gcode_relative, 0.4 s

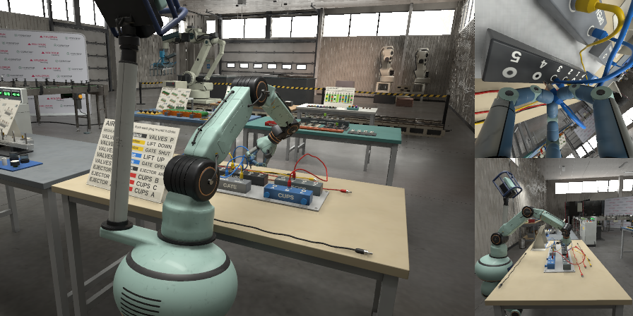R 571 65 103, 0 65 -76, 0 76 65, 9, tips 0 -10 130, 14 6 133, -12 4 133. Base. Camera -810 -482 510, 88 39 -25, 41 -91 3

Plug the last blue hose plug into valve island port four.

G91 G1 X0.5 Y-8.3 Z-8.2 A0.3 B-1.0 C0.0 S0.0
